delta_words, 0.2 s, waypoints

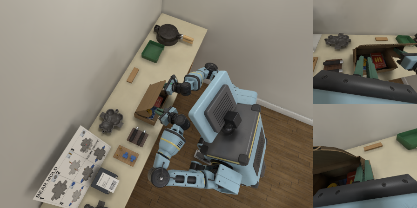R 67 1256 726, -82 43 39, 45 3 89, 2. L 55 1178 493, -63 55 55, 67 3 74, 10. Base. Camera 1399, 4 91 42, 100 -4 0

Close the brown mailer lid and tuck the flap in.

R down 6 near 2 tipnear 1 ccw 1 tipright 1 close 2 L right 7 up 20 away 3 tipnear 2 cw 8 tipright 1 close 4 B500500500
